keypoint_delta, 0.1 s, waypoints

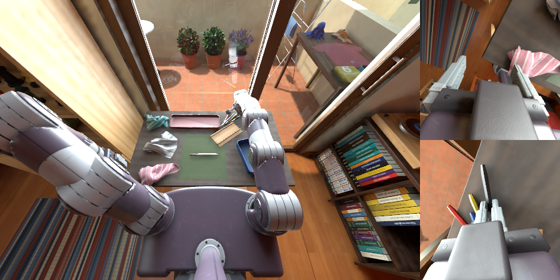R 214 741 678, 19 95 23, 60 8 -80, 12. L -461 634 249, 0 100 0, 95 0 30, 94. Base. Head 0 57. Camera 765, 0 84 54, 100 0 0

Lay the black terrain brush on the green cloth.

R498474493501501496496501503 L499500500 B500500500 E499500
